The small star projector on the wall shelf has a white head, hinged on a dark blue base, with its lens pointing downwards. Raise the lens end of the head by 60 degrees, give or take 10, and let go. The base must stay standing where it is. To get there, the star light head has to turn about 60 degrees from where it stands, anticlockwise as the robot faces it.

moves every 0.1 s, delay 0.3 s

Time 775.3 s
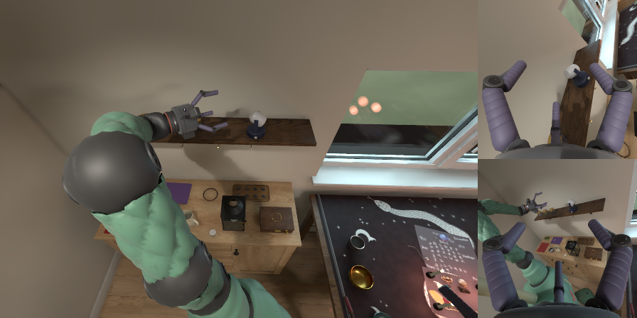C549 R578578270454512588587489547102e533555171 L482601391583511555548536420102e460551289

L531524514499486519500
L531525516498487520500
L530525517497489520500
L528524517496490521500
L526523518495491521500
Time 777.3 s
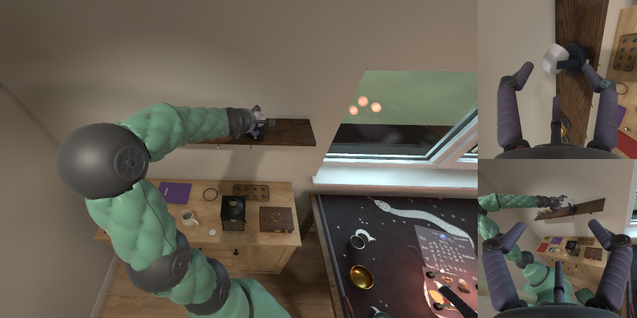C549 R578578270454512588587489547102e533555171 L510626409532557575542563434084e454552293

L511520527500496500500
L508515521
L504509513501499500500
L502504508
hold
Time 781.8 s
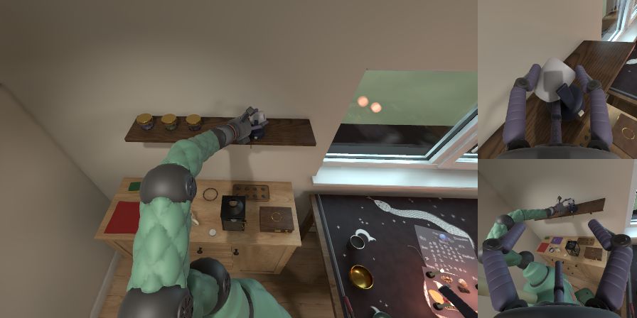C549 R578578270454512588587489547102e533555171 L517636423569517571573487433062e464584304

hold
hold
hold
L500501499499500499500
L500498499500500500518
L500497499
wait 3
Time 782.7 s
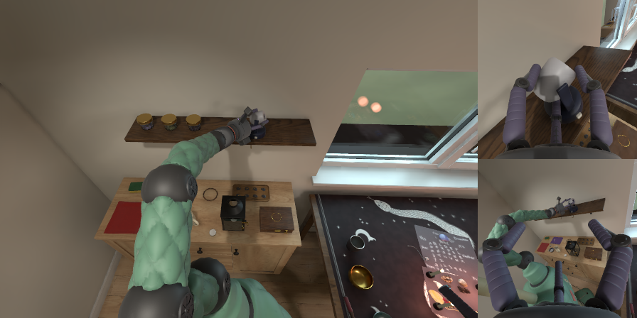C549 R578578270454512588587489547102e533555171 L518635423569514571572482433062e464585304

hold
hold
hold
L498498498
L492497491
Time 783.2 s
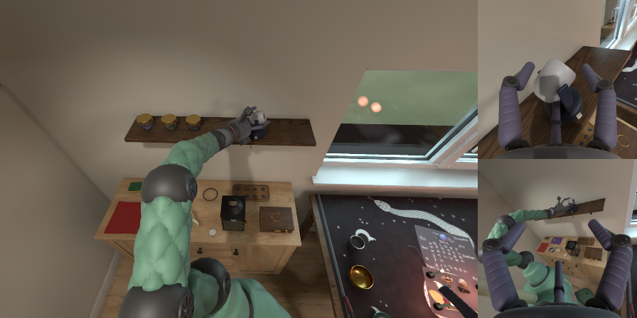C549 R578578270454512588587489547102e533555171 L518635423569514571572482433080e464585304

L484495483
L472492471
L464489462500500500522
L458484457
L458481456e501485458
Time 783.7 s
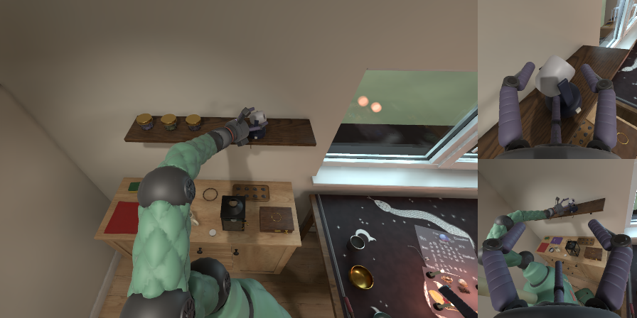C549 R578578269454512588587489547102e533555170 L514635420569514571572482433080e463584302

L464479462e503484464
L472480470e503482474
L483485482
R499499500
hold
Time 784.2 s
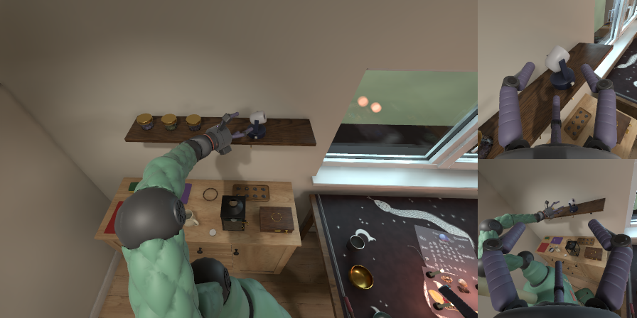C549 R578578270454512588587489547102e533556171 L499628404569514571572482433083e463578286

hold
L499498499
hold
hold
hold
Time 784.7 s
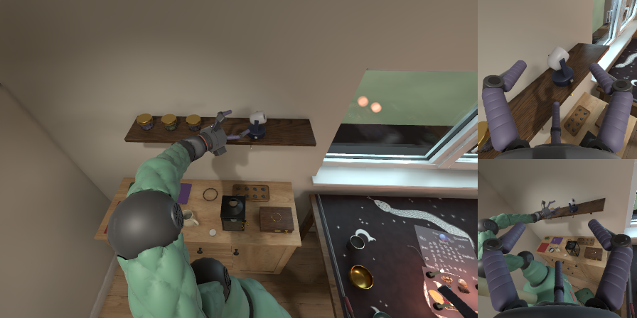C549 R578578270454512588587489547102e533555171 L495626401569514571572482433102e463574282

hold
hold
hold
L499497498
hold
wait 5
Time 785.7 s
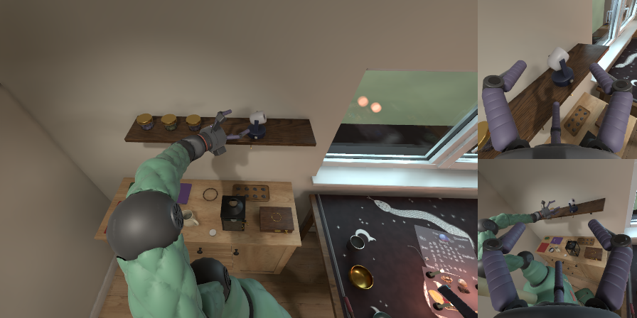C549 R578578270454512588587489547102e533555171 L495625401569514571572482433102e463574282

hold
hold
hold
hold
hold
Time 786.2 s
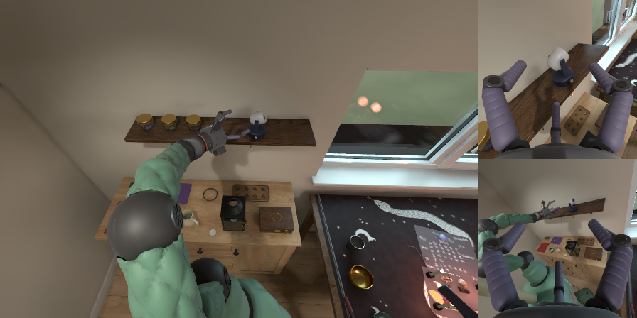C549 R578578270454512588587489547102e533555171 L495625401569514571572482433102e463574282

hold
hold
hold
hold
hold
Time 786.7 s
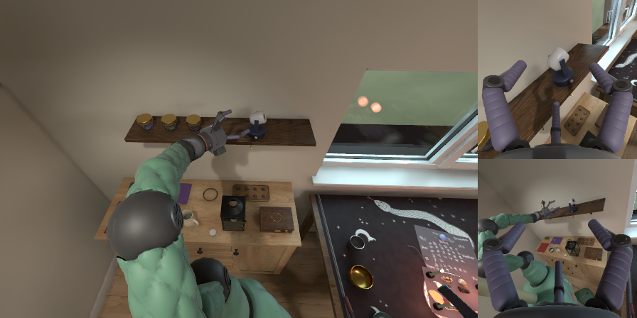C549 R578578270454512588587489547102e533555171 L495625401569514571572482433102e463574282

done
